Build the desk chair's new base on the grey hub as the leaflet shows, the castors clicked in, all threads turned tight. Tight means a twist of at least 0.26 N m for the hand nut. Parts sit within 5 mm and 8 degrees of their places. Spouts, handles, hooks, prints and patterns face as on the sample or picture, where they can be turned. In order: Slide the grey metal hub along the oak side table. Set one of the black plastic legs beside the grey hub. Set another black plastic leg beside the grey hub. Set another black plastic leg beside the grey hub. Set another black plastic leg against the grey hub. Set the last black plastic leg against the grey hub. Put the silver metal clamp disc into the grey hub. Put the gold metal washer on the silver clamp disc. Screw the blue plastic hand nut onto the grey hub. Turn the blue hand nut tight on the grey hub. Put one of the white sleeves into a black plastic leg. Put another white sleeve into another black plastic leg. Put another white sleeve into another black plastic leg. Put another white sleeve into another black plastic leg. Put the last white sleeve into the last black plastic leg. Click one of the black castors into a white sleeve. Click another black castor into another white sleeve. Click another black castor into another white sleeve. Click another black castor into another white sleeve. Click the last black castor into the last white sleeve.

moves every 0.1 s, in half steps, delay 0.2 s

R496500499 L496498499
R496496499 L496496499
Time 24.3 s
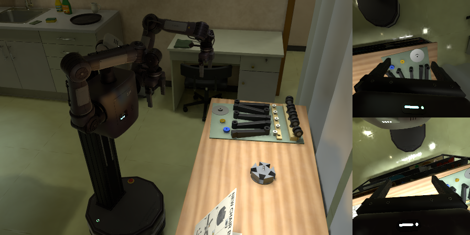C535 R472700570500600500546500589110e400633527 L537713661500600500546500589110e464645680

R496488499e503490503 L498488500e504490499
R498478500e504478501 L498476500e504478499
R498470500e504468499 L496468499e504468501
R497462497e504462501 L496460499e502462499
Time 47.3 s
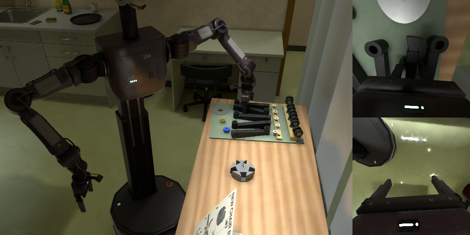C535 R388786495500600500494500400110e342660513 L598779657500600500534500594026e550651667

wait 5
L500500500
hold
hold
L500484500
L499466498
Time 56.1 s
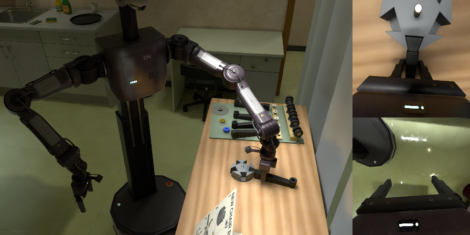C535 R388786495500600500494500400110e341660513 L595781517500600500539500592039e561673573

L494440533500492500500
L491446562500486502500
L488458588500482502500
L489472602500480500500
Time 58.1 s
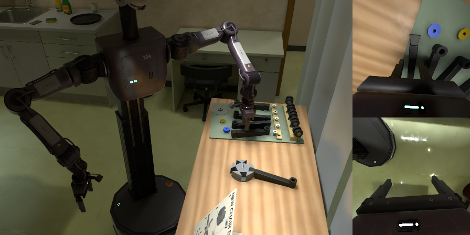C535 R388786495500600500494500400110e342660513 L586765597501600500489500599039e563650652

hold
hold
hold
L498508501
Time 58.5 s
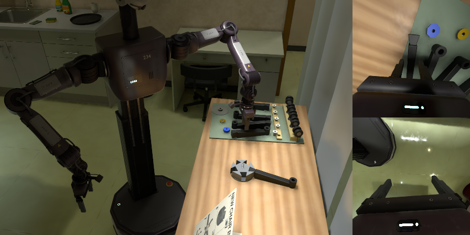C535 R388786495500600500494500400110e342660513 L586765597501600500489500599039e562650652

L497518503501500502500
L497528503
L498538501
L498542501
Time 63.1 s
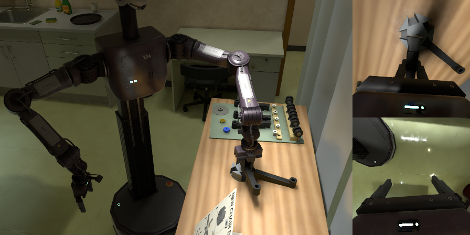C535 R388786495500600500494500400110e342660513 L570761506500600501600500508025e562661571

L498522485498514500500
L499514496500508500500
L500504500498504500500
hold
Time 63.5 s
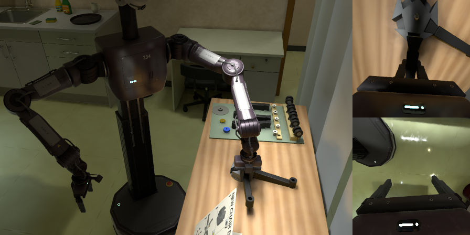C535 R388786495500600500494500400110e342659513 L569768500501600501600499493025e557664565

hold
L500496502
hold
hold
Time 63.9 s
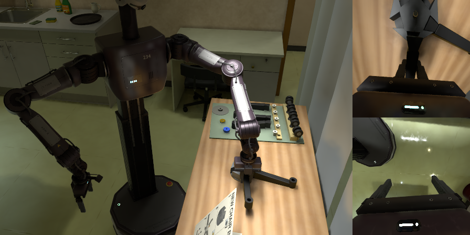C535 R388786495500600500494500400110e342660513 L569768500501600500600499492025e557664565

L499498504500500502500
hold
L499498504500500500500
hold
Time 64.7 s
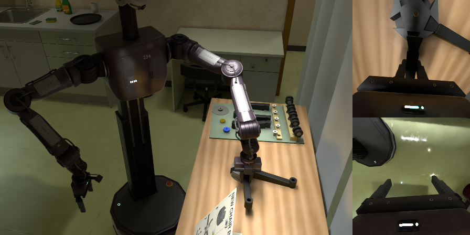C535 R388786495500600500494500400110e342660513 L569768500501600501600499492025e557664565

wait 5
L498498510502498500500
L498500516506498501500
L499502514504498501500
L500506510
L498510508
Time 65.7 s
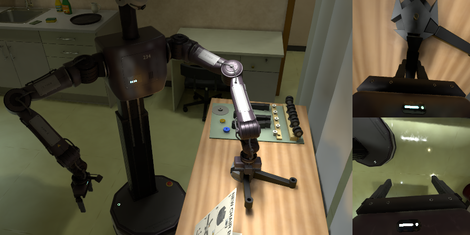C535 R388786495500600500494500400110e342660513 L569768501500600503600500493025e557664565

L499514506
L500516502
L500516502
L500520502
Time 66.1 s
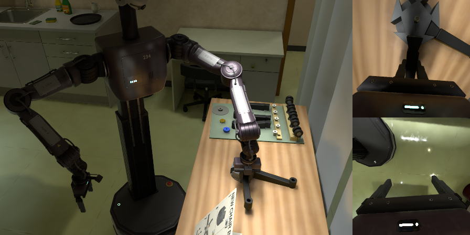C535 R388786495500600500494500400110e342660513 L569771502500600504600500493025e556666564

L501526504
L499526504
L500524502
L501518504
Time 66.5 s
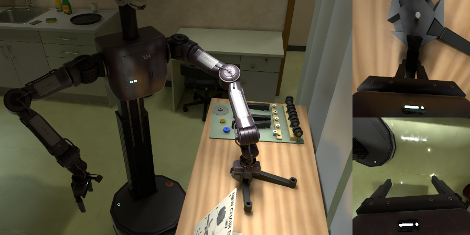C535 R388786495500600500494500400110e342660513 L569777502500600503600500493025e553670563

L499510504
hold
hold
hold
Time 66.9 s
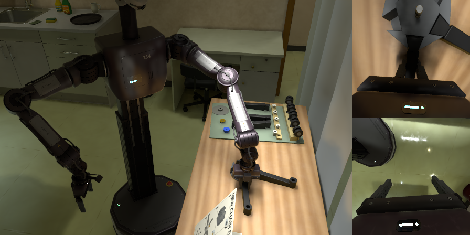C535 R388786495500600500494500400110e342659513 L569780502500600502600500493025e553672563

L500502506504500499514
hold
hold
hold
hold
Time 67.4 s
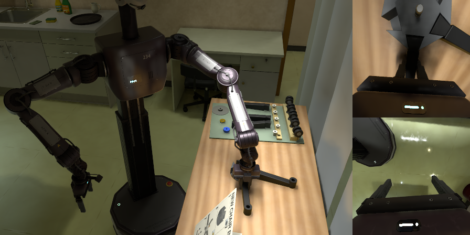C535 R388786495500600500494500400110e342660513 L569780502500600501600500493025e552672563

hold
hold
hold
hold
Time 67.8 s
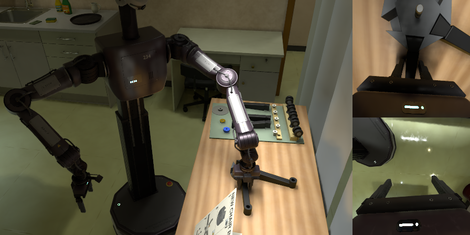C535 R388786494500600500494500400110e342660513 L569781502500600503600500493039e551672562

hold
L499484504
L499468506500502500500
L504450516500508500500
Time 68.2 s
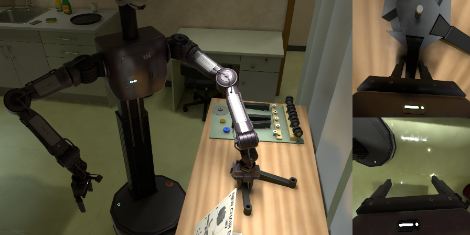C535 R388786494500600500494500400110e342660513 L569780502501600504600500493039e552672562

L507440531500516500500e541454535
L518438554498526501500e554446555
L524442576500532502500
L527454589500536500500
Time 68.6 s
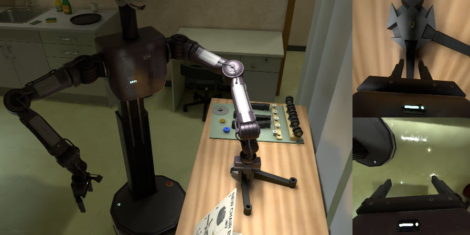C535 R388786495500600500494500400110e341660513 L571768508501600503598499481039e562662571

L528468594500536500500
L530480596500536502500
L531488598500536502500
L531494598500536500500
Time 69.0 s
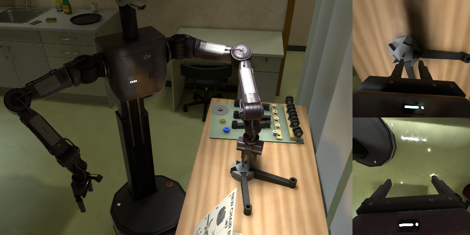C535 R388786495500600500494500400110e341660513 L578760528501600502589500455039e572654591

L531498598500536500500
L531500598500536500500
L532502596500536500500
L531502598500536500500
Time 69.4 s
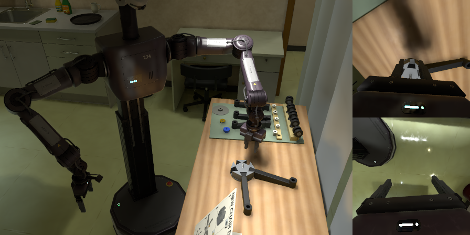C535 R388786495500600500494500400110e342660513 L585760549502600501574500433039e574652612

L531502598500536500500
L531504598500536500500
L529506598500538500500
L530506596500538500500
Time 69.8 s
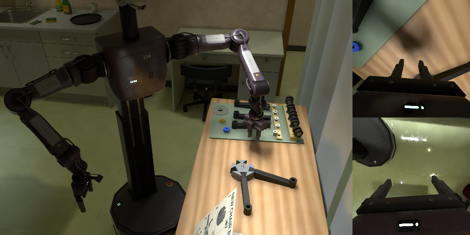C535 R388786495500600500494500400110e342660513 L592761570501600500553500415039e572652631

L532508596500536500500
L532508596500536500500
L529508598500536500500
L528506594502536500500
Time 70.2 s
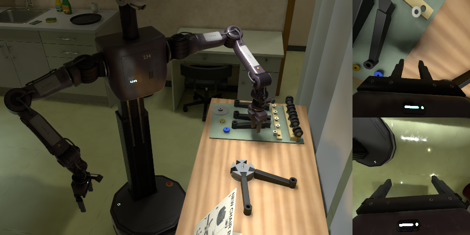C535 R388786495500600500494500400110e342660513 L600763591501600500527500404039e566654646

L528506587502534500500
L523504574500528500500
L517504558500522500500
L511502540500514500500e489502512
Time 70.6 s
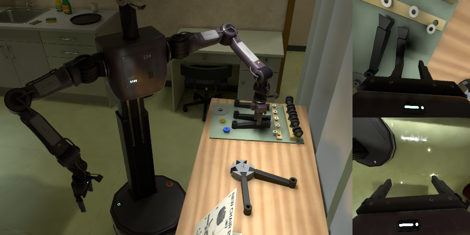C535 R388786495500600500494500400110e342660513 L606764610500600500503500400039e561653654

L504500524500508500500e494504507
L501498513e497504503
L499498504
hold
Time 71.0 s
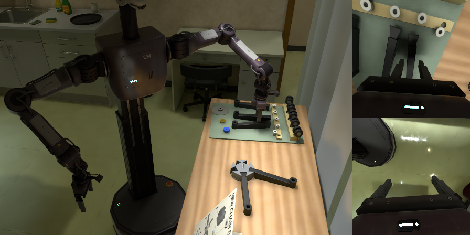C535 R388786495500600500494500400110e342660513 L608765616500600500495500400039e560654656

hold
hold
hold
L496498499
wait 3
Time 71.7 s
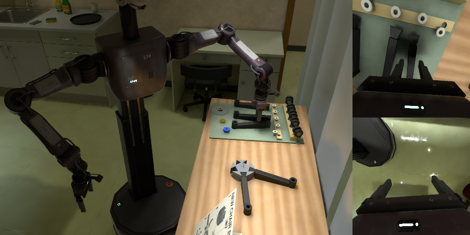C535 R388786495500600500494500400110e342660513 L608765616500600500496500400039e560654656

L498508500
L498518500
L500528500
L500536500
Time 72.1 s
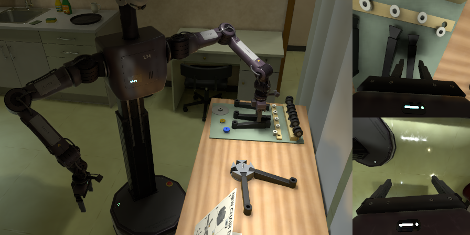C535 R388786495500600500494500400110e342660513 L608767616500600500495500400039e561654654

L500540500
L498540501
L498530501
L498518501
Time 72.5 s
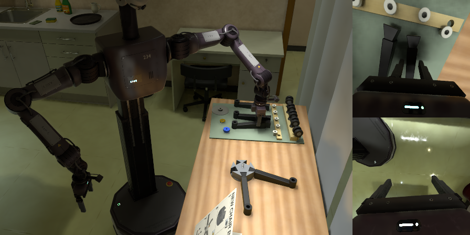C535 R388786495500600500494500400110e342660513 L608776615500600500495500400039e565654648

L498508500
hold
L498498501
L498498501500500500461
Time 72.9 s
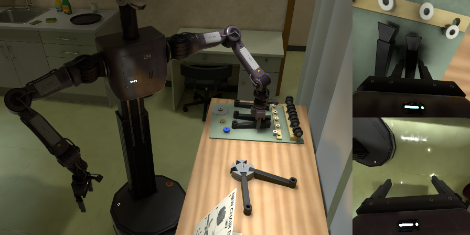C535 R388786495500600500494500400110e342660513 L608778615500600500496500400039e566654646

hold
hold
hold
hold
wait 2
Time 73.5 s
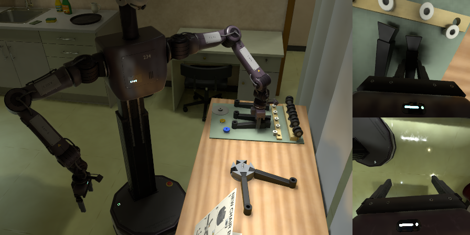C535 R388786495500600500494500400110e342660513 L608778615500600500496500400025e566654646

hold
L498484501
L495468497
L480454474500498500500e491490520
L466448448500496500500e492490517
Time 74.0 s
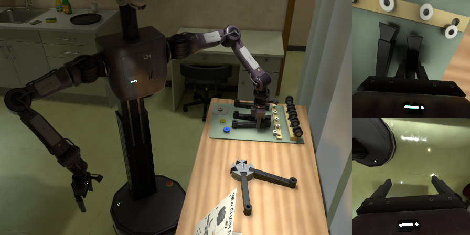C535 R389786495500600500494500400110e342660513 L608776615500600500495500400025e564654649

L451450430500494500500e498494508
L446456421500492500500
L445460416500492500500
L443460416500494502500
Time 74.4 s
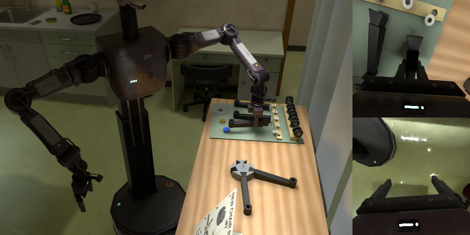C535 R388786495500600500494500400110e342660513 L598765601501600500500500400025e563653651

L442462418500494502500
L442464418500492500500
L441466415500494502500
L441470415500494502500
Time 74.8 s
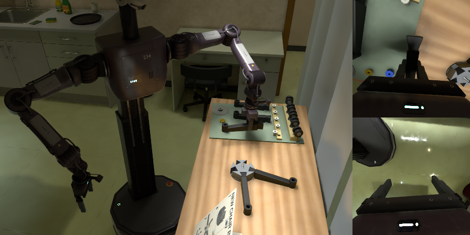C535 R388786495500600500494500400110e342660513 L586757583501600500506500400025e566653645

L441476413500492500500
L441482413500492500500
L441488413500494502500
L439492415500494502500e519498406
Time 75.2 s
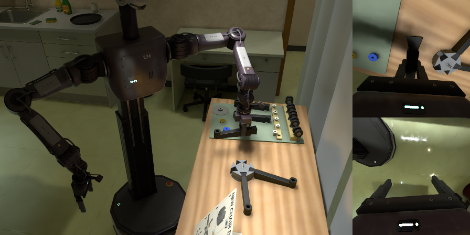C535 R388786495500600500494500400110e342660513 L573752563501600500511500401025e572653631

L439498413500494502500
L441506413498494500500
L442520418500492500500
L444528418500492502500
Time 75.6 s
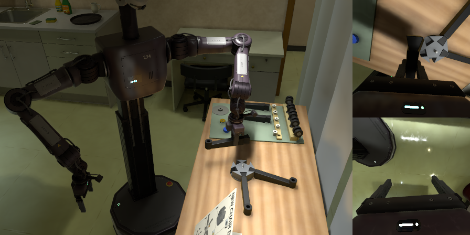C535 R388786495500600500494500400110e342660513 L560753544500600500516500401025e574654610

L449538425500494502500
L453546433498494500500e477526412
L462544445e477522428
L473536460498496500500
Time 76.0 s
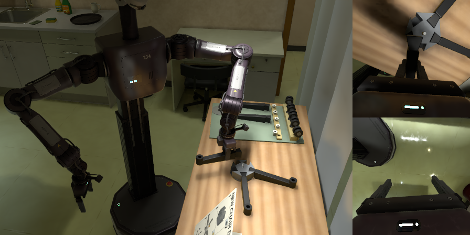C535 R388786494500600500494500400110e342660513 L548761527500600501521501402025e571659589

L483524477
L489512487
L497504495
L500500502500500502500
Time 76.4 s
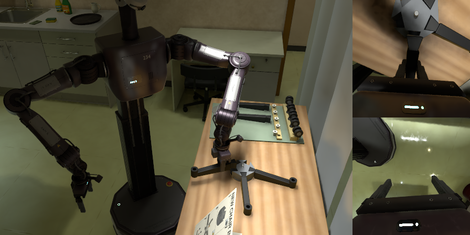C535 R388786495500600500494500400110e341660513 L544768520501600500523500403025e567663581

hold
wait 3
L501498502
L503498505
hold
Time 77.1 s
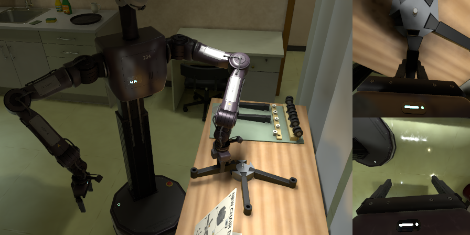C535 R388786495500600500494500400110e341660513 L544768520500600500523500403025e567663581

hold
hold
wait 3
L505498503500498498500
L511498505500496498500
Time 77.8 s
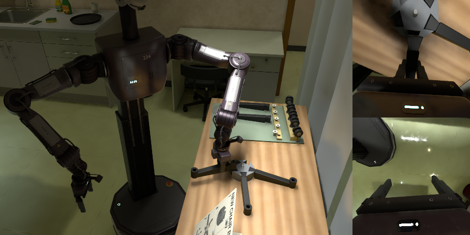C535 R388786495500600500494500400110e341660513 L544768520500600500523500403025e567663582

L511500507
L509504506
L505510505
L501514502
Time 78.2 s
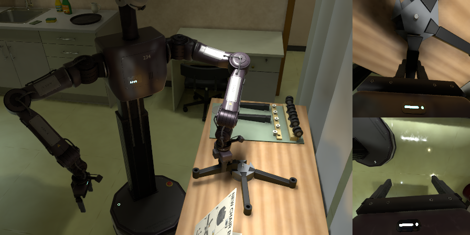C535 R388786495500600500494500400110e341660513 L546769521501600500525500403025e568663582

L500516502
L500516502
L500520502
L500526502
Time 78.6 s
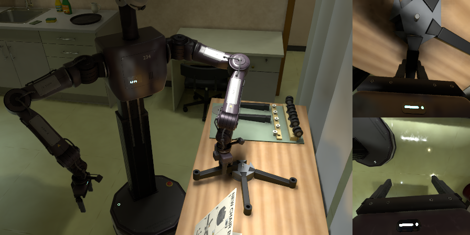C535 R388786495500600500494500400110e341660513 L546773521501600501525500403025e567665581

L500526502
L500524502
L500518502
L501512502
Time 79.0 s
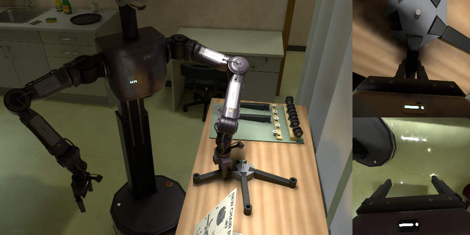C535 R388786495500600500494500400110e341660513 L546779521501600501525500403025e565668580

hold
hold
hold
L500500502500500498514
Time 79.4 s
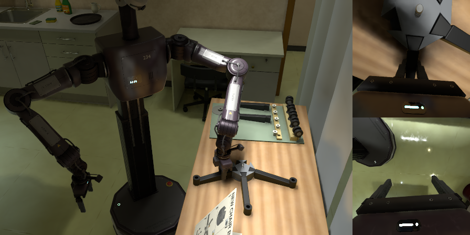C535 R388786495500600500494500400110e341660513 L546780521501600500525500403025e565669580

hold
hold
hold
hold
hold
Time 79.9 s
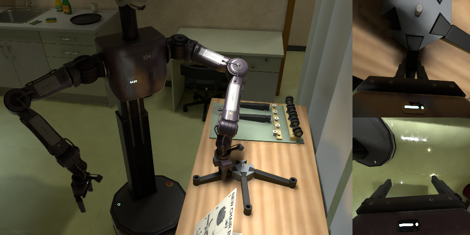C535 R388786495500600500494500400110e341660513 L546781521501600500525500403037e565669580

hold
hold
L501484502
L501466504
L507450514500504502500
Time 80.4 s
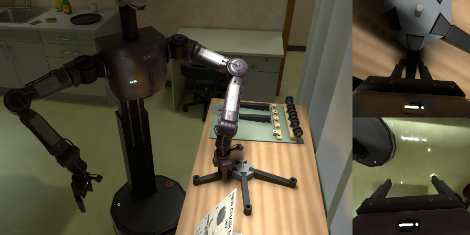C535 R388786495500600500494500400110e341660513 L546780521501600501525500403039e565669580

L517440531500506502500e521462532
L532446555500510500500
L544460579500512500500
L552478591500512500500
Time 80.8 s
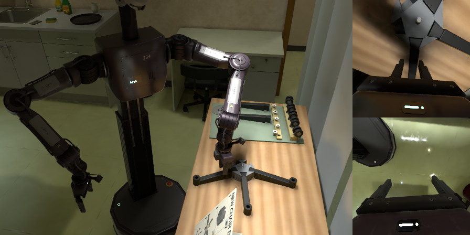C535 R388786494500600500494500400110e342660513 L549769525501600500521500402039e570661588

L555488594500512500500
L555494594500514500500
L553498594500514500500
L553500594500512500500
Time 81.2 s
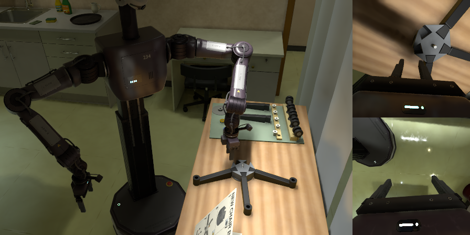C535 R388786495500600500494500400110e342660513 L560765545501600500512500401039e574657610

L555500594500512500500
L555498594500514500500
L553498594500514500500
L553500594500512500500
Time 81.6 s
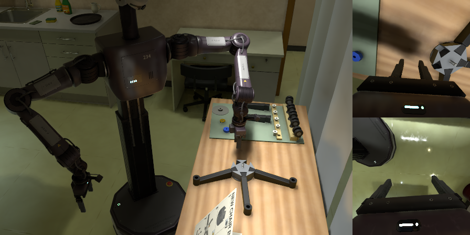C535 R388786495500600500494500400110e342660513 L573765565501600500502500400039e572655631

L553500594500512500500
L553500594500514500500
L553498594500514500500
L553498594500514498500e472496547
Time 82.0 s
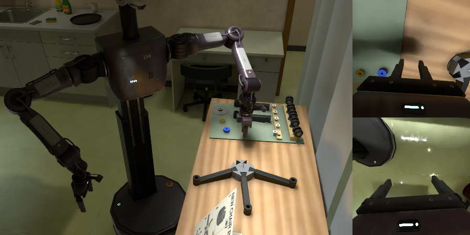C535 R388786495500600500494500400110e342660513 L585765585500600500492500400039e566653646

L553498594500514498500e476500539
L553498594500512500500e480498532
L551498593500512500500e484496523
L550500591500512500500e488496516
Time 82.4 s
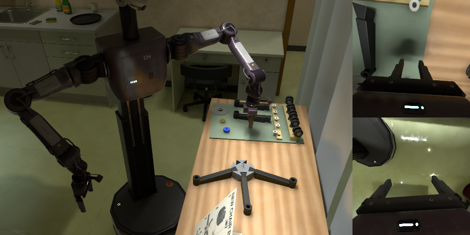C535 R388786495500600500494500400110e341660513 L597765606500600500481500402039e560652655

L549498584500512498500e491498510
L540498572502512499500
L531498557500508500500
L519498540500504500500
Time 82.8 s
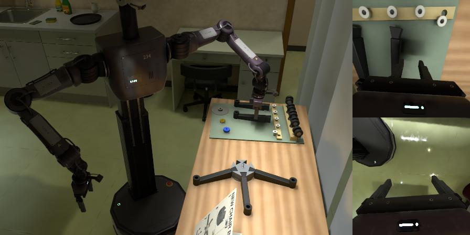C535 R389786495500600500494500400110e342660513 L608765625500600500473500404039e558651658

L511498523500504498500
L504498509
L499498504500500500500
hold
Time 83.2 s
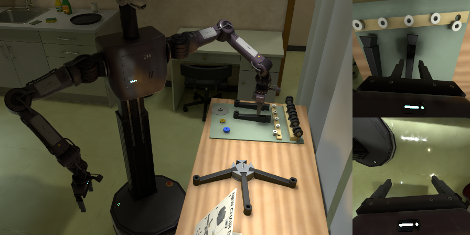C535 R388786495500600500494500400110e342660513 L613765632500600500469500405039e558650658

hold
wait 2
L496498499
hold
L496498499
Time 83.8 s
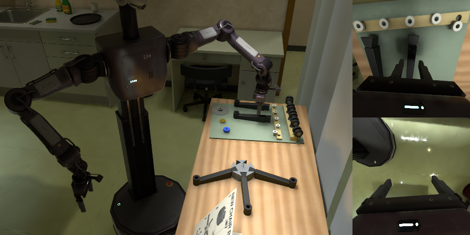C535 R388786495500600500494500400110e342660513 L613765632500600500469500405039e558650658

hold
hold
hold
L500506502
